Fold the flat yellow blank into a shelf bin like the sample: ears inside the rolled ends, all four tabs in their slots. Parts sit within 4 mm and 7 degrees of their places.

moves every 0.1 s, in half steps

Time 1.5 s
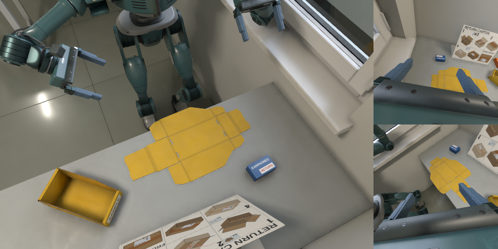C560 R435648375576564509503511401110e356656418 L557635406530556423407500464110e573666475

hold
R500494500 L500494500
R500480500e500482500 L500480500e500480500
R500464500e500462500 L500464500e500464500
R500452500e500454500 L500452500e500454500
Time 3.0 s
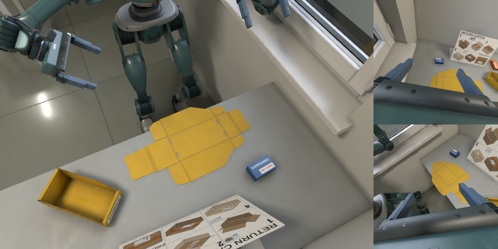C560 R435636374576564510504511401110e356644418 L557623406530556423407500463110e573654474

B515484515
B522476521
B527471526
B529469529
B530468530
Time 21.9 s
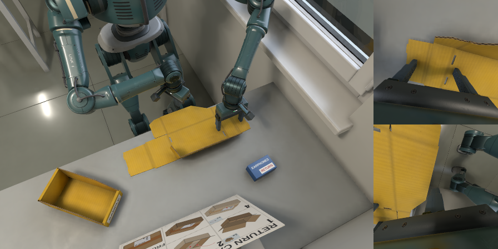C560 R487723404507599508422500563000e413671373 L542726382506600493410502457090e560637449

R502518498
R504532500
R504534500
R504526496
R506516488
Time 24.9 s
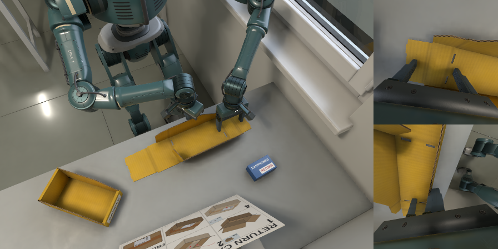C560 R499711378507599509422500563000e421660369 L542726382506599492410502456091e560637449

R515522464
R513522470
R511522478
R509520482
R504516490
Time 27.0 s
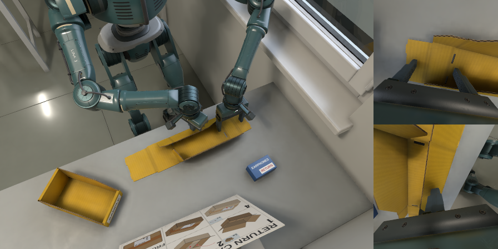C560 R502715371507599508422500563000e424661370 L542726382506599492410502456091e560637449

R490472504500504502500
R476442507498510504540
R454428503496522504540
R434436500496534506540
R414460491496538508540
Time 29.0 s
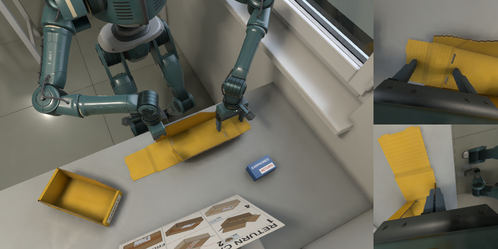C560 R468716363500600500456500590002e393662367 L542726382506599492410502457090e560637449

R510502486500478500500
R515502480498454500500
R521502477498432500500
R527502477498416500500e522478491
R531502481498406500500
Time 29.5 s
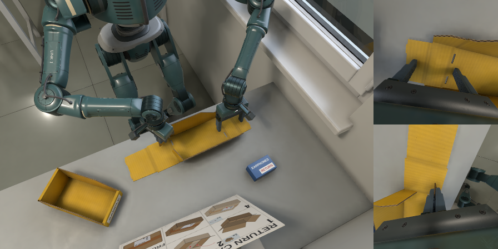C560 R472716358500600501416499554002e397659365 L542726382506599492410502456090e560637449

R534502485498400500500
R536502491498398500500
R538502497498398500500
R536502503500398500500
R534502509500400500500
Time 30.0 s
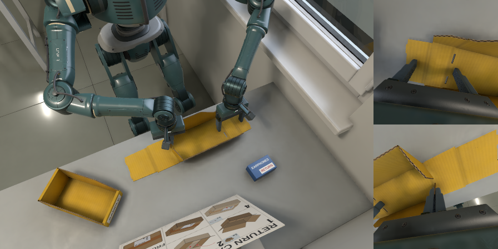C560 R481716357500600499406500467002e406655364 L542726382506600492410502456090e560637449

R530504515500400502500
R525504519500402502500
R519504521502408502500
R513504520502416502500
R507504520502424502500
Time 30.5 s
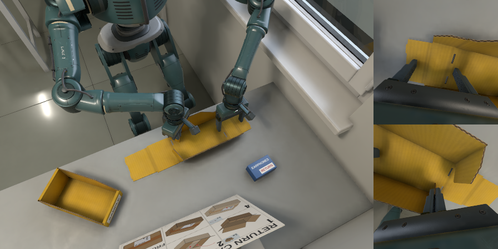C560 R487716363500600499459499409002e413652364 L542726382506599492410502456090e560637449

R503504518502432500500
R500504512502448500500
R496504506502464500500
R496502500502482500500
hold
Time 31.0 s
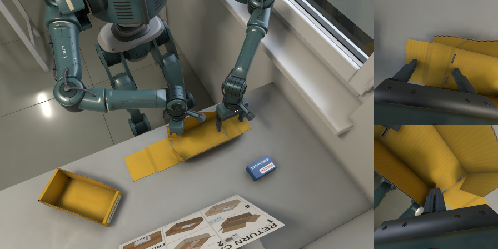C560 R488716367500600499492499400002e414652364 L542726382506599492410502456090e560637449

R494502494
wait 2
R496502484502514500512
R497502474502530500526
R495502468500536498500
R491500468500534498540
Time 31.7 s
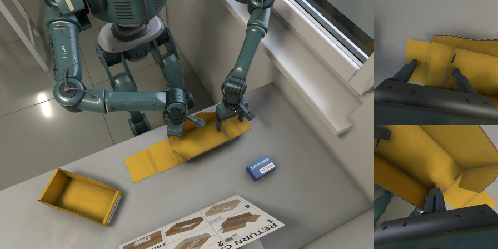C560 R488716363500600500476500403002e414652364 L542726382506599492410502456090e560637449

R489500470500522500500
R491496476 L498524508
R499470482 L498500506
R498442484500502498500 L498472506500506506460
R481426477496506496500 L500452502500522504460
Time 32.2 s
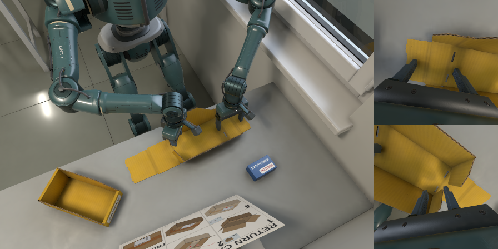C560 R486710357500600500467500406042e412649363 L542724383505600493409501458089e561636450

R455432469492516492540 L500448498500542500460
R439456460486530484540 L502460496502556498465
R431480458481544477540 L506464490502562498500
R431502462479550475534 L510470484502564498500e496484494
R433520466477550473500 L513474478502564498500
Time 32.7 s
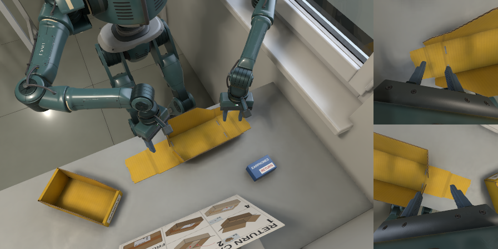C560 R471700348513598484440495420075e389645362 L543713381501600493400502504045e562631451

R449546472477550473500 L515482474502564498500
R467564483477550473500 L517488471502564498500
R486576492479546475500 L519494471502564496500
R494580496483542477500 L521496471502564496500
R498576498488526486500e506538512 L519496469502564498500
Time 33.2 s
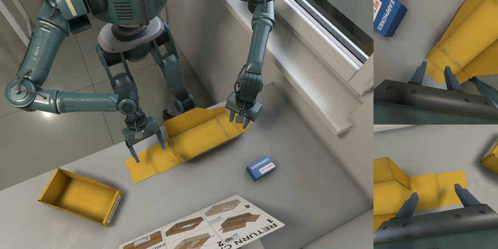C560 R463716344522588458412499453091e377656367 L548710374500600497419502558045e558632446

R500570500 L519500469502564498500
R500554498 L515508474502562496500
R500540500 L511516480502556496500
R500526500 L506512488502536498500
hold
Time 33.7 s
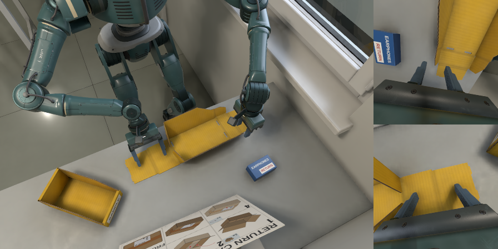C560 R463726344522586453410500457091e379660369 L551711368500600500456500590045e552636439

hold
hold
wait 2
L502504496
L504504496
R500526500 L502504496
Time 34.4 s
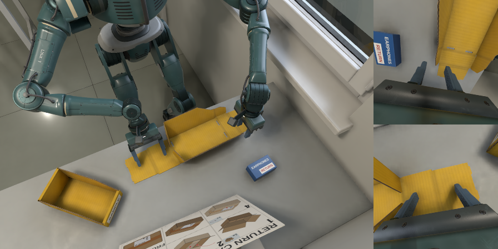C560 R463726344522586453410499457091e379660369 L551711368500600500457500590045e552636439

hold
hold
L500526498
L500548500500498500460
L502554502500496500460
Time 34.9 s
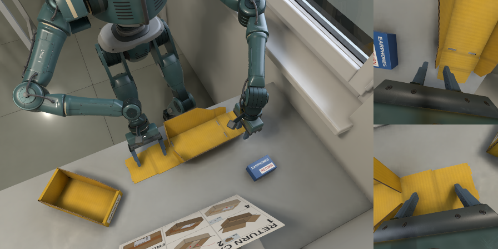C560 R463726344522586453410499457091e379660369 L551717368500600500456500590034e551639439

L502544502500496500462
L500530502
L496518504
L496508504
L498506504
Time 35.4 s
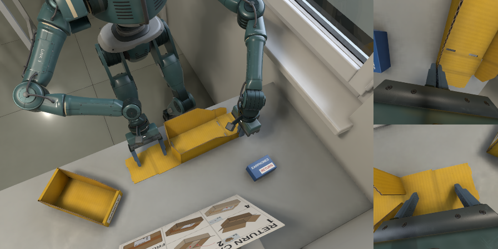C560 R463726344522585453410500457090e379660369 L551721370500600500455500589002e551642439

L500508500
L500508500
L500508500
L498508502500496500500
L496508508502478502500
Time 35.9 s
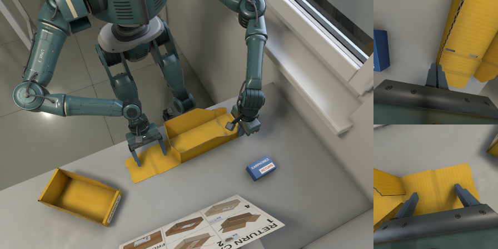C560 R463726344522585453410499457090e379660369 L550722370500600499452501588002e552641440

L490508514502454502500
L483508518502432502500
L477508519504416502500e510486508
L471508517504406504500
L468508513504400504500
